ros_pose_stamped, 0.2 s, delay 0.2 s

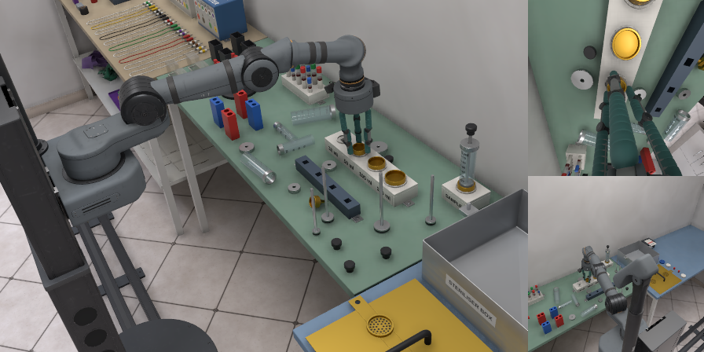R 740 -124 66, 5 0 -100, -58 -81 -3, 39. Base. Camera -52 -1293 1069, 31 73 -60, 87 -48 -13
pose: {position: {x: 0.7400, y: -0.1237, z: 0.0658}, orientation: {x: -0.951, y: 0.307, z: -0.025, w: 0.007}}
gripper: {position: 0.0388}
base: {forward: 0.0000, left: 0.0000, turn_left: 0.000}

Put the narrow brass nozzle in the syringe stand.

pose: {position: {x: 0.7399, y: -0.1236, z: 0.0655}, orientation: {x: -0.812, y: 0.583, z: -0.021, w: 0.015}}
gripper: {position: 0.0331}
base: {forward: 0.0000, left: -0.0001, turn_left: 0.000}
